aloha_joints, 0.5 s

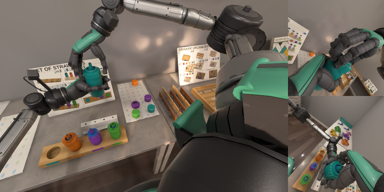R joints 115 65 -100 106 119 -63 -23, 450 -181 389, -3 4 -100, 48 88 2, 66, tips 15 6 125, 21 87 125, 4 87 125, -13 88 122, -28 90 109. L joints 52 7 -55 71 123 -50 13, 431 -211 336, -68 -73 -4, -73 68 1, 11, tips 16 -26 122, 22 -59 124, 5 -45 119, -12 -51 120, -27 -63 108. Torso joints 388. Base. Head -44 42. Camera 66 -58 613, 52 -52 -68, -70 -72 1
[0.902, 0.117, -0.961, 1.233, 2.144, -0.868, 0.219, 0.11, 0.016, -0.026, 0.122, 0.022, -0.059, 0.124, 0.005, -0.045, 0.119, -0.012, -0.051, 0.120, -0.027, -0.063, 0.108, 2.002, 1.139, -1.754, 1.842, 2.078, -1.108, -0.405, 0.69, 0.015, 0.006, 0.125, 0.021, 0.087, 0.125, 0.004, 0.087, 0.125, -0.013, 0.088, 0.122, -0.028, 0.090, 0.109, 0.388, 0.000, 0.000, 0.000, -0.773, 0.741]

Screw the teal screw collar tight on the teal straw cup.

[0.966, 0.026, -0.938, 1.032, 2.212, -1.099, 0.122, 0.00, 0.017, -0.050, 0.116, 0.021, -0.049, 0.121, 0.004, -0.045, 0.119, -0.012, -0.048, 0.119, -0.026, -0.061, 0.107, 1.825, 0.852, -1.623, 1.378, 2.407, -1.649, -1.404, 0.58, 0.015, 0.014, 0.124, 0.021, 0.082, 0.125, 0.004, 0.082, 0.125, -0.013, 0.083, 0.122, -0.028, 0.086, 0.109, 0.389, 0.000, 0.000, 0.000, -0.771, 0.741]
